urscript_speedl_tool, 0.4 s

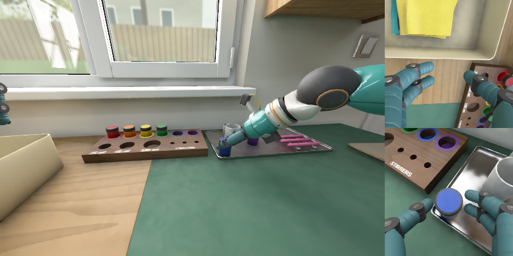R 105 185 342, -48 70 52, 74 1 68, 45, tips 0 -32 146, 12 30 146, -12 30 147. L -329 70 183, -3 98 17, -20 -18 96, 42, tips 0 30 145, 12 -29 147, -12 -29 147. Base. Head -12 22. Camera 234, 0 37 93, 100 0 0

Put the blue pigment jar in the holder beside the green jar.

speedl(in_tool([-0.003, 0.001, 0.003, 0.00, 0.00, 0.00]), a=5) # right
rq_move(174) # right
set_thumb([0.000, 0.013, 0.000]) # right
set_index([0.000, -0.011, 0.000]) # right
set_middle([0.000, -0.011, 0.000]) # right
speedl(in_tool([0.000, 0.000, 0.000, 0.00, 0.00, 0.00]), a=5) # left
rq_move(171) # left
set_thumb([0.000, 0.000, 0.000]) # left
set_index([0.000, 0.000, 0.000]) # left
set_middle([0.000, 0.000, 0.000]) # left
set_base([0.000, 0.000, 0.000])
set_head([0.00, 0.00])
